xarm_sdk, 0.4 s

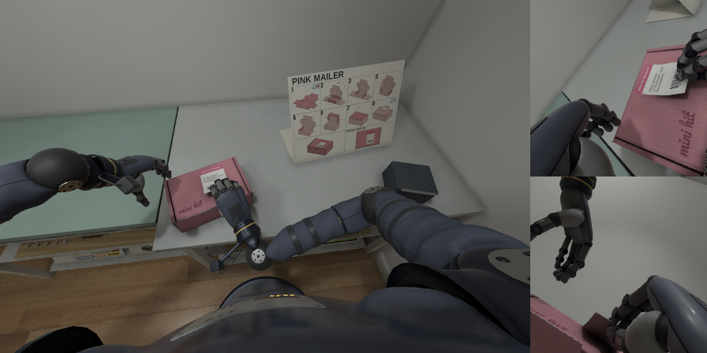R 430 81 911, 84 35 -41, 38 16 91, 0, tips 16 41 124, 21 52 125, 5 51 126, -12 49 121, -28 49 109. L 440 234 943, -5 2 -100, -90 44 6, 80, tips 15 1 124, 21 -94 125, 4 -94 126, -13 -95 122, -27 -93 108. Base. Head -9 56. Camera 120 -12 1412, 55 -9 -83, -16 -99 0
right.set_servo_cartesian([430.2, 80.9, 911.0, 114.3, 0.1, 112.6])
right.set_gripper_position(0)
right.move_thumb(15.7, 40.6, 123.8)
right.move_index(21.0, 52.2, 125.2)
right.move_middle(4.6, 50.9, 125.6)
right.move_ring(-11.9, 49.2, 120.6)
right.move_little(-27.6, 49.0, 109.5)
left.set_servo_cartesian([440.5, 233.6, 943.2, 176.8, -0.3, -116.3])
left.set_gripper_position(704)
left.move_thumb(14.9, 0.8, 124.4)
left.move_index(20.8, -93.8, 125.3)
left.move_middle(4.2, -93.8, 125.6)
left.move_ring(-12.6, -94.6, 122.1)
left.move_little(-27.1, -93.5, 107.6)
base.move(0.0, 0.0, 0.0)
head.move(-9.5, 56.4)

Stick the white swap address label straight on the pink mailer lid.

right.set_servo_cartesian([424.4, 79.9, 901.9, 112.5, 0.0, 112.6])
right.move_thumb(16.2, 48.6, 121.1)
right.move_index(20.5, 47.3, 123.2)
right.move_middle(4.5, 46.8, 123.6)
right.move_ring(-12.3, 49.3, 120.6)
right.move_little(-27.6, 49.7, 109.5)
left.set_servo_cartesian([440.4, 233.7, 942.9, 176.7, -0.3, -116.3])
left.move_thumb(15.0, 0.5, 124.4)
left.move_index(20.8, -94.0, 125.3)
left.move_middle(4.3, -93.9, 125.6)
left.move_ring(-12.9, -95.2, 122.1)
left.move_little(-27.7, -95.3, 107.0)
head.move(-9.3, 56.3)
